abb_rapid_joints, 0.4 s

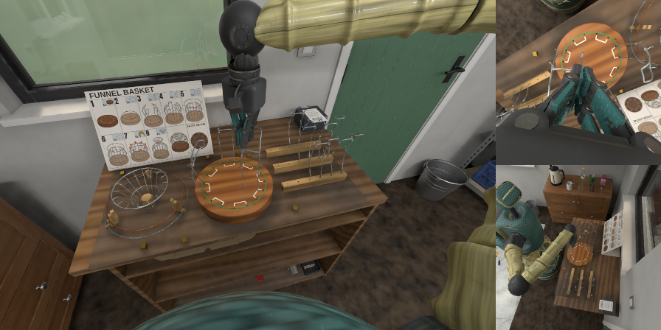R joints 131 40 70 122 -60 -81 -67, 558 -74 1138, 1 0 -100, 63 78 1, 1. Torso joints 607. Base. Head -9 44. Camera 131 -14 1459, 71 -11 -70, -16 -99 0
MoveAbsJ [130.9,39.5,70.4,121.9,-59.9,-81.2,-66.6], vmax, fine, tool0;
g_MoveTo 1.3;
Set_torso [607.2];
Set_base [0.0,0.0,0.0];
Set_head [-9.1,44.3];

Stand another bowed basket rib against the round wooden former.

MoveAbsJ [128.1,37.4,76.1,125.6,-59.7,-81.5,-86.5], vmax, fine, tool0;
g_MoveTo 0.0;
Set_base [-0.1,0.0,0.0];
